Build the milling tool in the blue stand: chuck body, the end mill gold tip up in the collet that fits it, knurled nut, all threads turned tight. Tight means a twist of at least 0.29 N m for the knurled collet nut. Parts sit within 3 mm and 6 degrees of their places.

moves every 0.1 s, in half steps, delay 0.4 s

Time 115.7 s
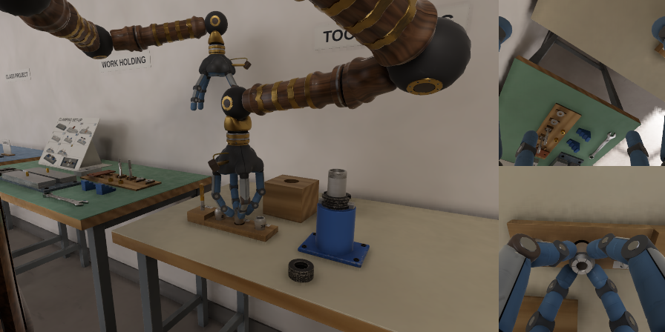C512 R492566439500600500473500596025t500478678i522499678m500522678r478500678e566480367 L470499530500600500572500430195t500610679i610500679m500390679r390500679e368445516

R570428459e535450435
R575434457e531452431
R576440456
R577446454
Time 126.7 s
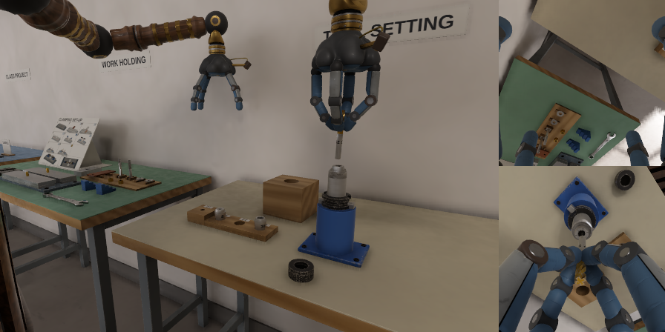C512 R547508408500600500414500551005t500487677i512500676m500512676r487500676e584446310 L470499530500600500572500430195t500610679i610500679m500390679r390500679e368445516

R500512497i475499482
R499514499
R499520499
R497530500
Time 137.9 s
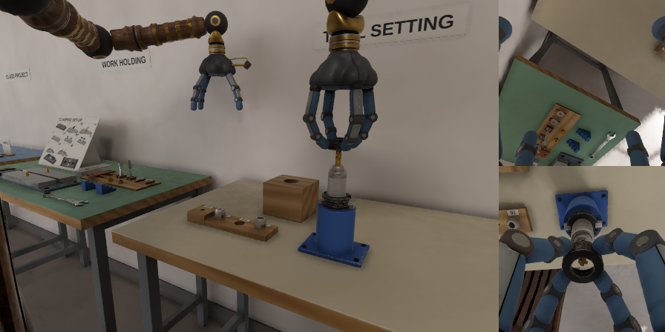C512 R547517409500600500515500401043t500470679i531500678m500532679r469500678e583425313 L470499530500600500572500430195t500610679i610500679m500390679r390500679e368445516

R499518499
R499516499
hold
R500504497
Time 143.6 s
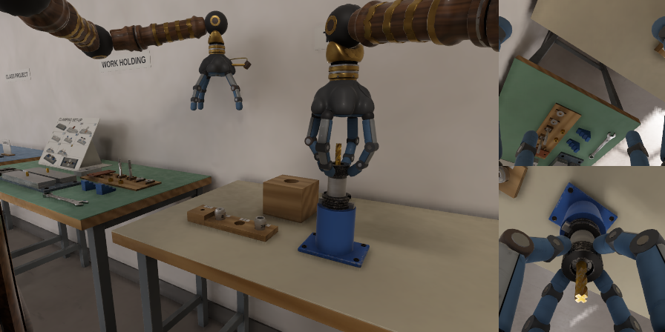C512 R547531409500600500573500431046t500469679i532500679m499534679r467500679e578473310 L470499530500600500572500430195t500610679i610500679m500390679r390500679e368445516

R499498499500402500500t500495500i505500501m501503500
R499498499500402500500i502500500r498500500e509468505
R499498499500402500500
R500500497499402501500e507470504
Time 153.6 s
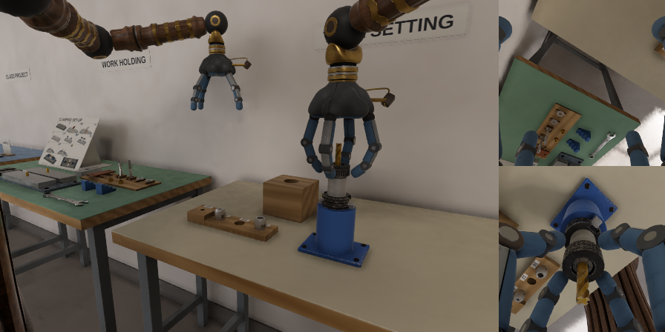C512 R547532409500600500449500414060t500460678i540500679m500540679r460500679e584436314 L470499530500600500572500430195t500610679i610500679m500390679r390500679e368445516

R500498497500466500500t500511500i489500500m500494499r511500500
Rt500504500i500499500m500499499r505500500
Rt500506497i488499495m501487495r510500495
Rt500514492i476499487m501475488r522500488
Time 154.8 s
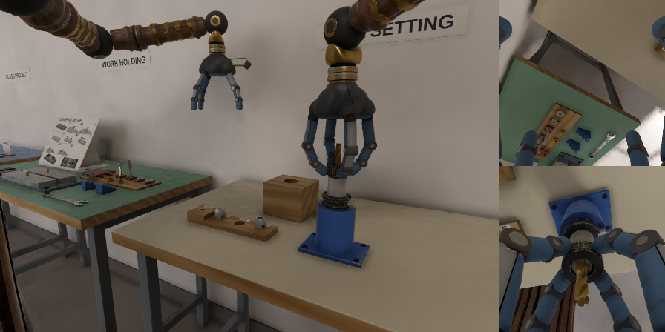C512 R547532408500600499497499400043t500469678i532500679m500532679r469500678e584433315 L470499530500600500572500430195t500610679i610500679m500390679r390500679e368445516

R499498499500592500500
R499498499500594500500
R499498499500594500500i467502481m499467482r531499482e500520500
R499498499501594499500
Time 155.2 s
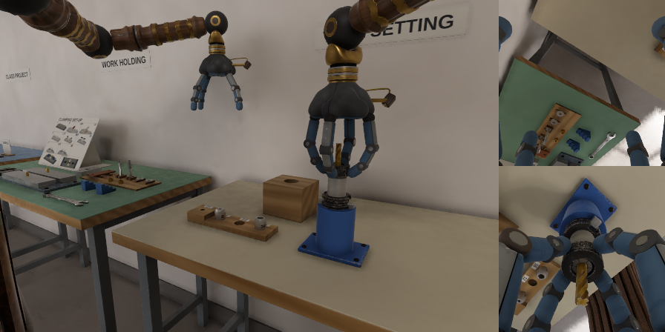C512 R547532408500600500433500425043t500469678i532500679m500531678r470500678e584437314 L470499529500600500572500430195t500610679i610500679m500390679r390500679e368445516

R499498499501594499500e500518497
R499498499500594500500
R499498499500594500500e500518500
R499498499500594500500
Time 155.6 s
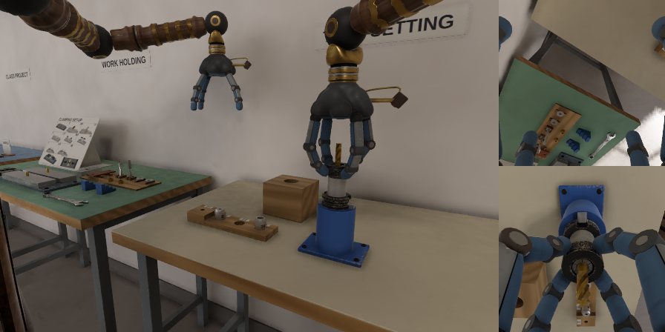C512 R547532408500600500401500487043t500469678i532500679m500531678r470500678e584440313 L470499529500600500572500430195t500610679i610500679m500390679r390500679e368445516

R499498499500594500500
R499498499500594500500e499520501
R496498499500592500500
R497498500500592500500
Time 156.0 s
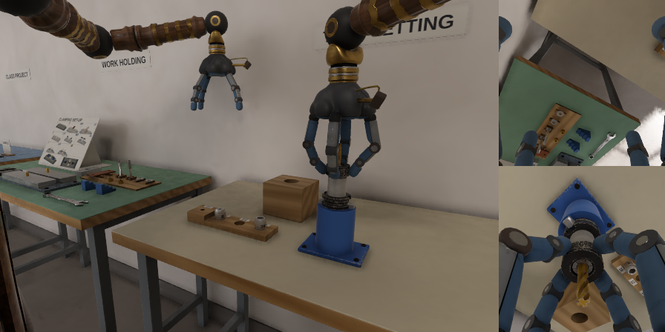C512 R548532408500600500412500547043t500469678i532500679m500531678r470500678e584444312 L470499529500600500572500430195t500610679i610500679m500390679r390500679e368445516

R497498500500594500500e497524503
R499498499501596499500
R499498499500596500500
R499498499500596500500e496526504
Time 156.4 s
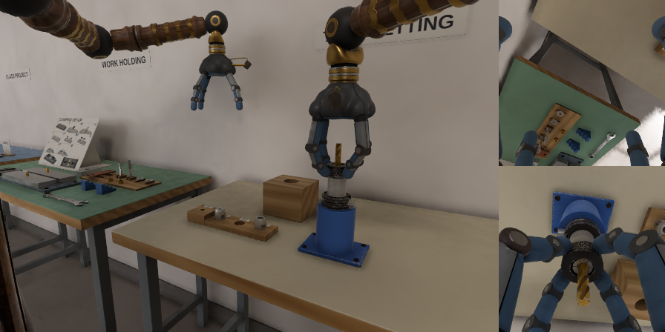C512 R547532408500600500472500596043t500469678i532500679m500531678r470499678e584449311 L470499529500600500572500430195t500610679i610500679m500390679r390500679e368445516

R497498500500598500500
R499498501500598500500
R500498500500598500500e494530503
R499498499500598500500
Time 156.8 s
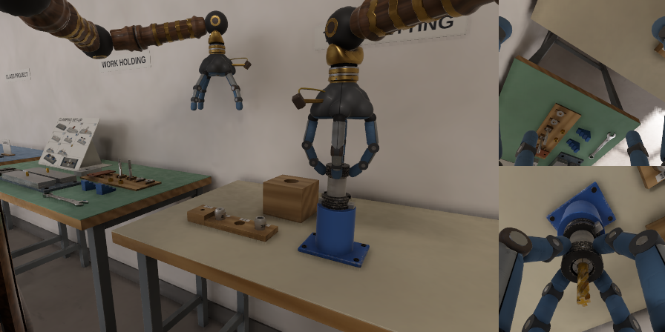C512 R547532408500600500543500590043t500469678i532500679m500531678r469499678e583455310 L470499529500600500572500430195t500610679i610500679m500390679r390500679e368445516

R499498499500598500500e493528505
R499498501500598500500
R499498501501598499500t500521488i467503481m501468483r531501482
R499498499501598499500e490534505
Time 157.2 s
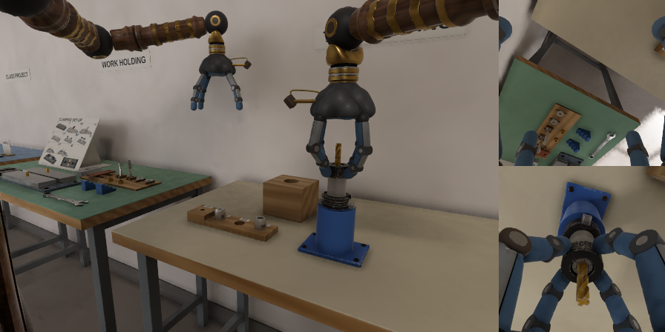C512 R547532408500600500593500538043t500469678i532500679m500531678r469499678e582461310 L470499529500600500572500430195t500610679i610500679m500390679r390500679e368445516

R499498499500588500500t500511495i482501492m500483493r517500492
R500498500500570500500t500500501i500499500m500499500r500499500
Rt500499500i501500500m500501500r499500500
R499498499500486500500t500498500i502500500r499500500e504490504
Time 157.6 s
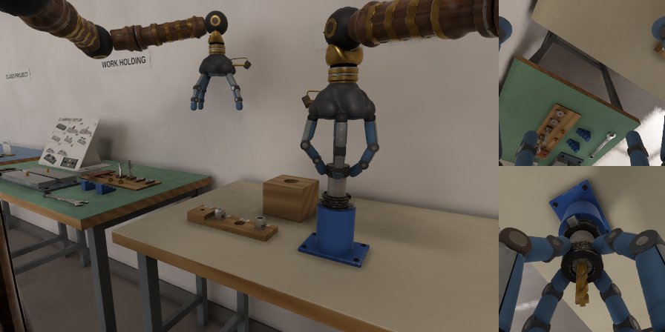C512 R547533408500600500594500465043t500469678i531500679m499531679r469500678e580468309 L470499529500600500572500430195t500610679i610500679m500390679r390500679e368445516

R499500499500446500500t500498499i502500499m500501499r499500499
R499500499500418500500t500498499i502500499m500502499r499500499e510468504
R499498499500404500500t500494500i506500500m501506500r494501500
R499498499500402500500m501506500r493501500e510466504
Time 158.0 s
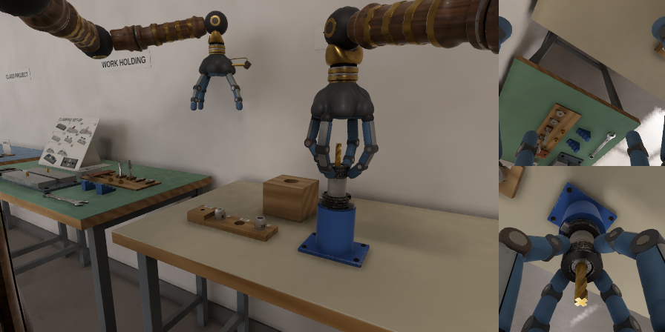C512 R547532408500600500574500432047t500467679i533500679m499533679r467500679e578474310 L470499530500600500572500430195t500610679i610500679m500390679r390500679e368445516

R499498499501402501500m501504500r495501500
R500498497501402501500r498500500e506468505
R500498497500402500500
R500498497500402500500
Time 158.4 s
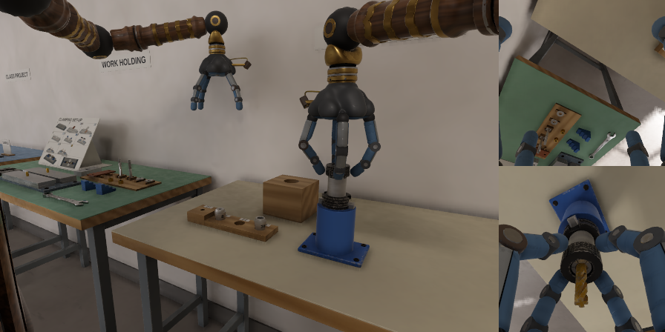C512 R547532409501600500599499488055t500463678i537500679m499537679r463500679e580467310 L470499530500600500572500430195t500610679i610500679m500390679r390500679e368445516

R499500499500404500500e506470508
R500498497500404500500
R500498497500402500500
R500498497500402500500e503474511
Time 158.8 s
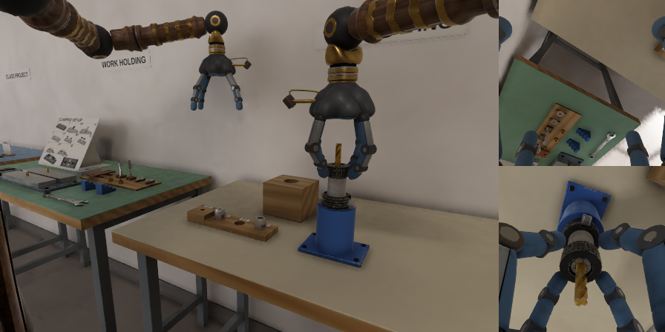C512 R547532409500600500581500559060t500460679i540500679m500540679r460500679e582460310 L470499530500600500572500430195t500610679i610500679m500390679r390500679e368445516

R499498499500402500500
R499498499500404500500
R499500499500406500500e503478508
R499498499500406500500
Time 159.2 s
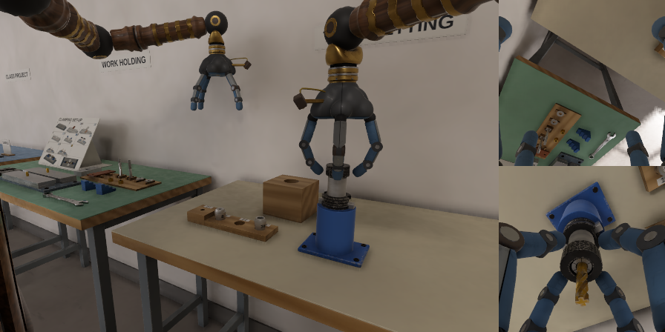C512 R547532408500600500520500598060t500460679i540500679m500540679r460500679e583454310 L470499530500600500572500430195t500610679i610500679m500390679r390500679e368445516

R500498497500406500500
R497500497500406500500e502480510
R499498499500408500500
R499498499500408500500e502480510
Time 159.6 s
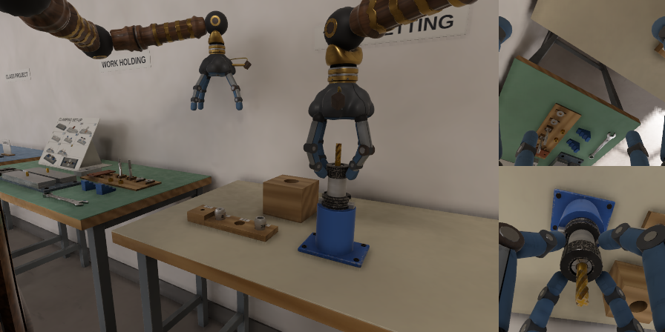C512 R547532409500600500450500587060t500460679i540500679m500540679r460500679e584449311 L470499530500600500572500430195t500610679i610500679m500390679r390500679e368445516

R500498497500406500500
R500498497500406500500e502478507
R499498499500408500500
R499500499500408500500
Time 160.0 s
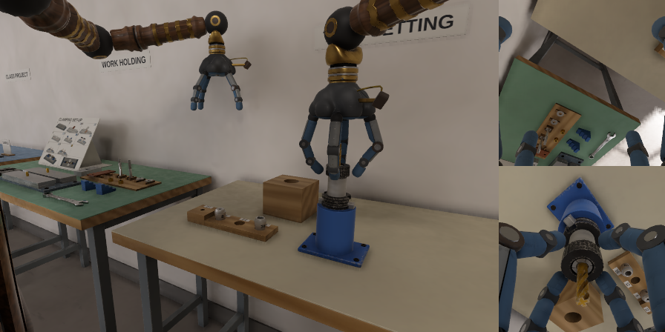C512 R547532409500600500406500533060t500460679i540500679m500540679r460500679e584444313 L470499530500600500572500430195t500610679i610500679m500390679r390500679e368445516

R500498497500406500500e500486508
R500498497500406500500
R499498499501406501500
R497500497501408501500e500486503
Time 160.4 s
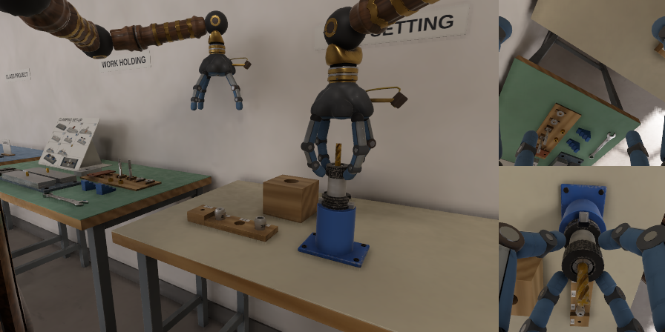C512 R547532409500600500407500463060t500460679i540500679m500540679r460500679e584439314 L470499530500600500572500430195t500610679i610500679m500390679r390500679e368445516

R500498497500408500500
R500498497501412499500t500503500i496500500m500497500r503500500
R499498499500426500500t500509500i490500500m500491500r509500500e502490504
R498500496500446500500t500511500i488500500m500489500r512500500
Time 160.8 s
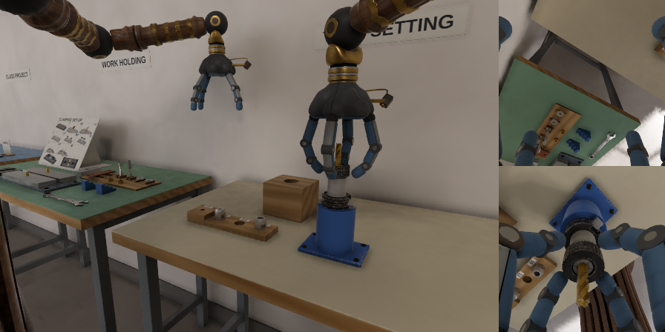C512 R547532409500600500454500411060t500460679i540500679m500540679r460500679e584436315 L470499530500600500572500430195t500610679i610500679m500390679r390500679e368445516

R499498499500474500500t500505500i496500499m500495500r505500500
Rt500505497i490499495m501491495r508500496
R499500499500500500500t500513492i478499488m501479488r520500489
Rt500521488i468499481m501468481r530500482
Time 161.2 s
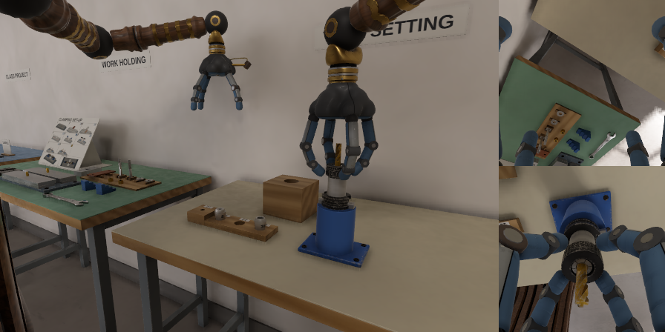C512 R547532408500600500512500401050t500466679i535500679m500535679r464500679e584433315 L470499530500600500572500430195t500610679i610500679m500390679r390500679e368445516

R499498499500506500500t500520489i469500482m501470483
R499496499500528500500t500519490r528500484
R499496499501552499500i470500483e501506499
R499496499501572499500m499470484
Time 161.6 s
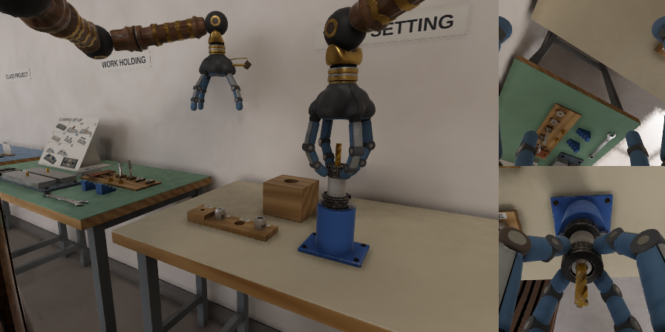C512 R547533408500600500519500402044t500469678i532500678m500532678r468500678e584433316 L471499530500600500572500430195t500610679i610500679m500390679r390500679e368445516

R499496499500586500500e501514499
R499496499500594500500
R499496499500594500500e501512499
R499496499500594500500
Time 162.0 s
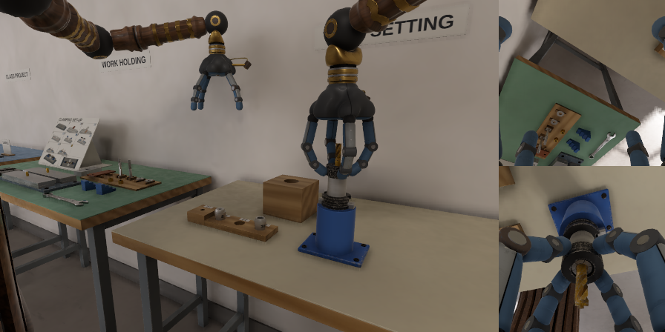C512 R547533408500600500499500400043t500469677i532500678m501532677r469500677e584433315 L470499530500600500572500430195t500610679i610500679m500390679r390500679e368445516

R499496499500594500500
R499496499500594500500e500518500
R499496499500594500500i470502483m499471484r528498485
R499496499501594499500
